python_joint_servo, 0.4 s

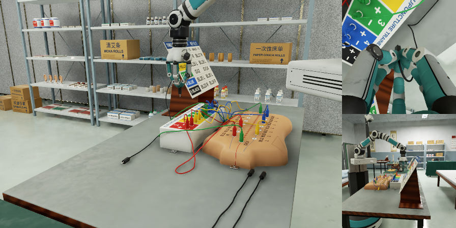R joints -34 48 74 1 58 2, 602 367 205, 0 1 -100, 85 53 0, 0, tips 0 -10 143, 9 -3 146, 5 4 145, -3 4 144, -7 -4 146. Torso joints 767. Base. Camera -458 756 395, 91 -30 -27, -32 -95 -1
arm.servo_j([-0.591, 0.838, 1.294, 0.010, 1.006, 0.029])
arm.gripper.move(0.000)
arm.move_thumb(0.000, -0.010, 0.143)
arm.move_index(0.009, -0.003, 0.146)
arm.move_middle(0.005, 0.004, 0.145)
arm.move_ring(-0.003, 0.004, 0.144)
arm.move_little(-0.007, -0.004, 0.146)
torso.move(0.767)
base.move(0.000, 0.000, 0.000)

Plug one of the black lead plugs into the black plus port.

arm.servo_j([-0.422, 0.796, 1.393, 0.006, 0.946, -0.297])
arm.gripper.move(0.029)
arm.move_thumb(0.000, 0.011, 0.127)
arm.move_index(-0.025, 0.008, 0.113)
arm.move_middle(-0.017, -0.023, 0.113)
arm.move_ring(0.017, -0.023, 0.113)
arm.move_little(0.028, 0.010, 0.112)
